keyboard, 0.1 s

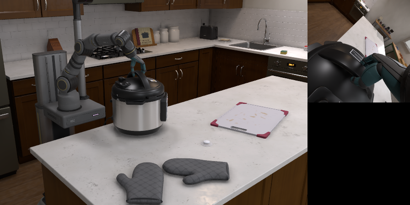R -89 446 1748, -12 99 -5, 88 13 46, 23, tips 13 22 104, 18 59 105, 4 56 104. Base. Camera 753, 0 33 95, 100 0 0

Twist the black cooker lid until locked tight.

> f1 x15
